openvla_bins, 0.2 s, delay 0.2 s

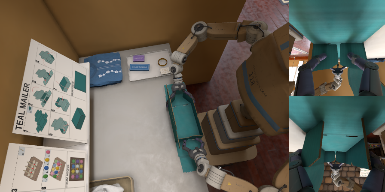R 239 56 1182, 17 96 21, 98 -17 -1, 126, tips 0 -91 135, 0 86 138. L 276 265 1072, -7 -37 92, -98 18 0, 56, tips 0 37 145, 0 -36 146. Base. Camera 1942, -9 -45 -89

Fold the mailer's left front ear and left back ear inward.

128 128 128 128 128 128 255 128 128 128 128 128 128 125 126 129 128 129 130 119 128 128 128 128 128 128 128 128 128
